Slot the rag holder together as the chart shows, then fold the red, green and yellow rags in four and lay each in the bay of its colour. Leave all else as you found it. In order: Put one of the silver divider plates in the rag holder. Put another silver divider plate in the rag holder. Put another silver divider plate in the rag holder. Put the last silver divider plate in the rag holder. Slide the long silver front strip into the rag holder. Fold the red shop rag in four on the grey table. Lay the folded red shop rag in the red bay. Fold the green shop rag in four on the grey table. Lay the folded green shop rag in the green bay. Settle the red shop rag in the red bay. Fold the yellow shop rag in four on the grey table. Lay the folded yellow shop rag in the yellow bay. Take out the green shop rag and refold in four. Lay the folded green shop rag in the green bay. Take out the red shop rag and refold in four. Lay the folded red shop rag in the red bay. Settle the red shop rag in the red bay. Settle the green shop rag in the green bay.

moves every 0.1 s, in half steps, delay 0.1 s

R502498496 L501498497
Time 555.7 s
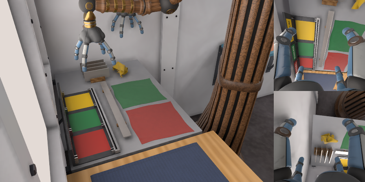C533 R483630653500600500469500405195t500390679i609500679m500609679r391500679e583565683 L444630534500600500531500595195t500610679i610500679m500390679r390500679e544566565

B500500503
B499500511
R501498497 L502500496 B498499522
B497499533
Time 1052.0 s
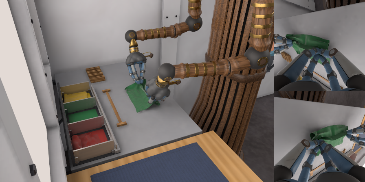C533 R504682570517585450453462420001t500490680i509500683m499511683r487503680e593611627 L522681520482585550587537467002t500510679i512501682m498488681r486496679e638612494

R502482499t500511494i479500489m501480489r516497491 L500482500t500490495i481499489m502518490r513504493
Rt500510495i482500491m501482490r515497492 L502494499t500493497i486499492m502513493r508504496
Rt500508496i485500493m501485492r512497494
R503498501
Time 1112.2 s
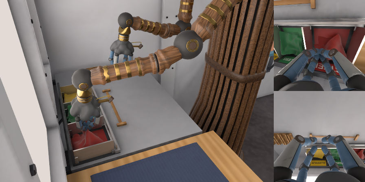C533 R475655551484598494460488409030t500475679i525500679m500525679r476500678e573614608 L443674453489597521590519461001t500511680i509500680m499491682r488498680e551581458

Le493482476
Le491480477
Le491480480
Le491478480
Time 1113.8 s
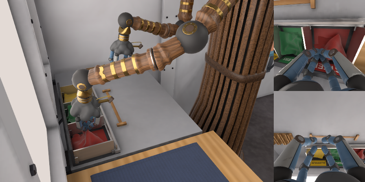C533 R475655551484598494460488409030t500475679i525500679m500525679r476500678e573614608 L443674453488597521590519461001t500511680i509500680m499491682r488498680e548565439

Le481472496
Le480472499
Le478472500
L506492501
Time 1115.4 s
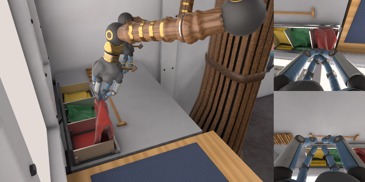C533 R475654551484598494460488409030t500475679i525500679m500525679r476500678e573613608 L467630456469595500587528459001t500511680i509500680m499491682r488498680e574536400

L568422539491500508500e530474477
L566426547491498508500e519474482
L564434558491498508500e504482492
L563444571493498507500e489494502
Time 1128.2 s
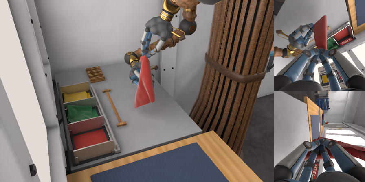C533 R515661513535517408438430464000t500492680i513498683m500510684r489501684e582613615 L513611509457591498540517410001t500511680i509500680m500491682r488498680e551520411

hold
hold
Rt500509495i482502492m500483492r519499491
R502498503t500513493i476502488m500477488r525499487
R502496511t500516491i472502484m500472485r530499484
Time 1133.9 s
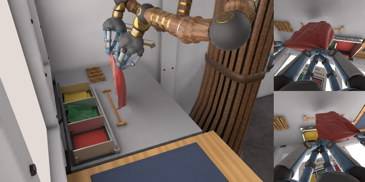C533 R463625553475589463465456417000t500493680i513498683m501509684r489501684e568613606 L481625506457589511581544461000t500511680i509500680m500491682r488499680e571558413

Le532562526
Le533562531
Le533560533
Le532558536
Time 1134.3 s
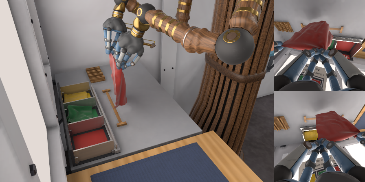C533 R463625553475589463465456417000t500493680i513498683m501509684r489501684e568613606 L481625506457589511581544461000t500511680i509500680m500491682r488499680e579571419

Le530558540
Le529556543
Le529554546
Le526550548
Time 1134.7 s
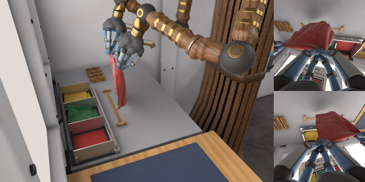C533 R463625553475589463465456417000t500493680i513498683m501509684r489501684e568613606 L481625506457589511581544461000t500511680i509500680m500491682r488499680e586583428

Le525548551
Le524546554
Le523544555
Le521542556
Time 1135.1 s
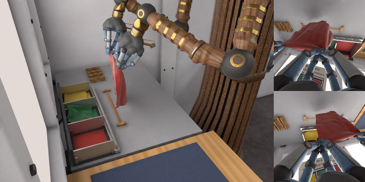C533 R463625553475589463465456417000t500493680i513498683m501509684r489501684e568613606 L481625506456589511581544461000t500511680i509500680m500491682r488499680e592594439

Le521538559
Le519536560
Le517532561
Le516530562
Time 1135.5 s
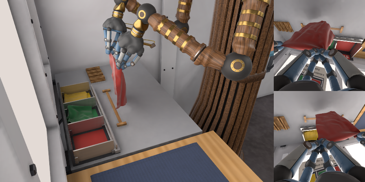C533 R463625553475589463465456417000t500493680i513498683m501509684r489501684e568613606 L481625506457589511581544461000t500511680i509500680m500491682r488499680e596602452

Le513526561
Le512524560
Le509520559
Le508518558
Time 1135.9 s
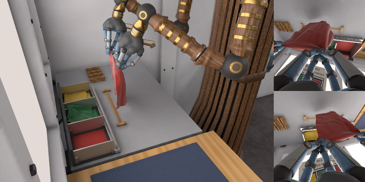C533 R463625553475589463465456417000t500493680i513498683m501509684r489501684e568613606 L481625506456589511581544461000t500511680i509500680m500491682r488499680e600607466

Le507514553
Le506512547
Le503510544
Le502508538
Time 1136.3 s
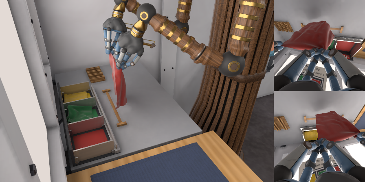C533 R463625553475589463465456417000t500493680i513498683m501509684r489501684e568613606 L481625506457589511581544461000t500511680i509500680m500491682r488499680e602610477

Le503504532
Le502502528
Le500502524
hold
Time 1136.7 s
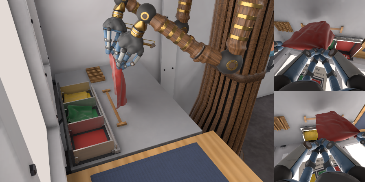C533 R463625553475589463465456417000t500493680i513498683m501509684r489501684e568613606 L481625506457589511581544461000t500511680i509500680m500491682r488499680e602611484

Le497500507
hold
hold
hold
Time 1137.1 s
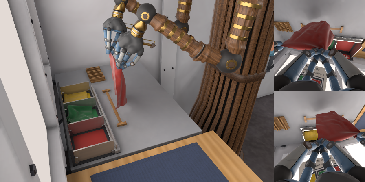C533 R463625553475589463465456417000t500493680i513498683m501509684r489501684e568613606 L481625506456589511581544461000t500511680i509500680m500491682r488499680e603612486

hold
hold
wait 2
Le497500507
hold
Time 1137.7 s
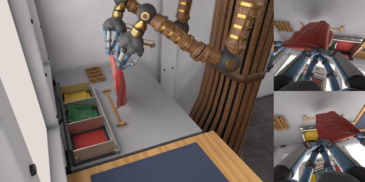C533 R463625553475589463465456417000t500493680i513498683m501509684r489501684e568613606 L481625506456589511581544461000t500511680i509500680m500491682r488499680e603612487

Le497500509
hold
Le497500509
hold
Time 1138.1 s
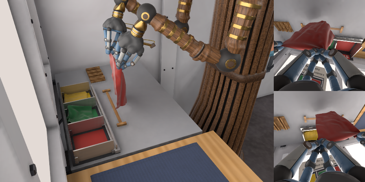C533 R463625553475589463465456417000t500493680i513498683m501509684r489501684e568613606 L481625506456589511581544461000t500511680i509500680m500491682r488499680e603612489

hold
R508500502 L507508500
R516502501 L514520503
R528508502502500499500 L528540505501500497500
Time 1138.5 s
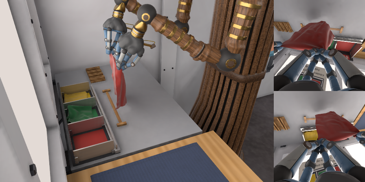C533 R464626553475589463465456417000t500493680i513498683m501509684r489501684e569613607 L482627506457589511581544461000t500511680i509500680m500491682r488499680e605612492

R541516503502500496500 L537560508502500496500
R551534507501500494500 L544574508501500494500
R557556512503498493500 L548580511501500494500
R558572518503498493500 L550582512501500494500e554498548
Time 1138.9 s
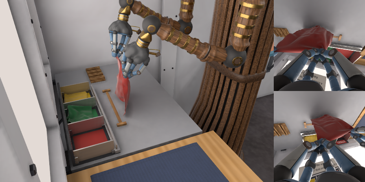C533 R475634555478591465464459416000t500493680i513498683m501510684r489501684e578613614 L491643508460591513583541462000t500511680i509500680m500491682r488499680e617613504

R561578522503500493500 L549578515500500493500e551496540
R563578522502500492500 L553576517502502492500
R566576523502498492500 L556572518503500491500
R569574526503498491500 L558570521503500491500e544494528
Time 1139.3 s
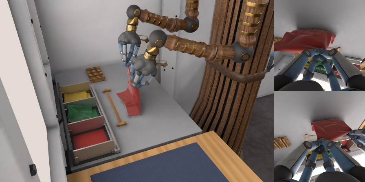C533 R488651559484593466462463415000t500493680i513498683m501510684r489501684e590611627 L502660512466593515585537462000t500511680i509500680m500491682r488499680e628612514

R569572526503498491500e545484552 L560566520502502492500e543494509
R570570525503498491500 L562564520502502489500e541496496
R571570526505498489500 L562564520502502489500e537496494
R571568526508500490500 L563560522501500487500e536494502
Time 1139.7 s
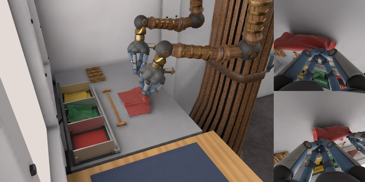C533 R503667566491595469460469414000t500493680i513498683m500510684r489501684e600608637 L515675517473595517587532461000t500511680i509500680m500491682r488499680e638611515

R575564524508500490500 L563554522501500487500e533494495
R576560526508498490500 L566550523500502486500e532494493
R573554525509498492500 L563544522498502487500
R561544522509498492500 L551532518499500488500
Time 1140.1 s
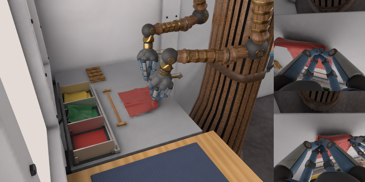C533 R519681571498597475459477412000t500493680i513498683m500510684r489501684e608604645 L529686523482597517589523461000t500511680i509500680m500491682r488499680e645609515

R547536516506500491500 L539524515500500490500
R534532511504500492500 L528516510500502490500
R528530510504498492500 L524512507502502489500
R522524507504498492500 L519508506503502491500
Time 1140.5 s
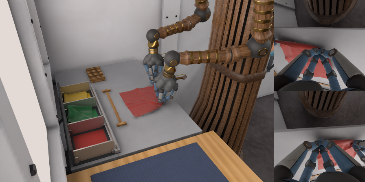C533 R528689575504598479459483411000t500493680i513498683m500510684r489501684e610602646 L536690525490598518590517460000t500511680i509500680m500491682r488499680e647609516

R516518506503500493500 L514506503503500493500
R509508503 L511506502
hold
hold
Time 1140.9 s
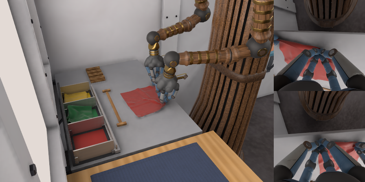C533 R530691575506598480458485410000t500494679i513499684m501510684r490502684e610602646 L538690526492598519591515461000t500511680i509500680m500491682r489498680e647609516

R503504501
R502500499500500500500
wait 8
Rt500512493i476501486m499475487r526498486 L507500500496500498500t500483490i475500484m500527483r524502485
R502498499t500499498i490501491m499490493r510498494 L516494501492500496500t500482489i474500483m500528482r525502484
R503490501t500493496i506501495m499508495r493498495 L528494498489500495500
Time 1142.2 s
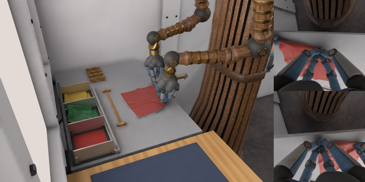C533 R530691575506598480458485410000t500494679i513498684m501510684r489501684e610602646 L539690526493598517591513460000t500510680i509500680m500491682r489499680e647609516

R501478502501500497500t500494500i497502496m500500495r501499495 L537498494485502496500e521494495
R492456498498498497500t500494501i499502497m500504495r497500495 L536506490482500495500e519496492
R480438489493498497500t500491503i503501499m500508498r493500498 L532510490483500492500
R460444467485496493500t500488501i511501498m500515498r488500499 L523510494485500493500
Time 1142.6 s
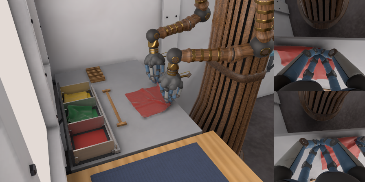C533 R529684575508597479459484410006t500487679i514500679m500513678r487500679e609603646 L546690524497600506591505459000t500510680i509500680m500491682r489499680e651608515

R438460445477494487500t500485500i517500500m500517501r484500500 L512512497489500495500
R426474434471494486500t500483500i519500501m500518502r482500501 L507514495t500489492i483500488m500518487r516501489
R426482434471494486500t500483500i519500501m500517502r481500501 L507514493t500494496i492500494m500508493r509501495
R440498444476494490500t500483500i517500501m500517501r482500501 L508514490t500504498i505499498m500494497r496501499
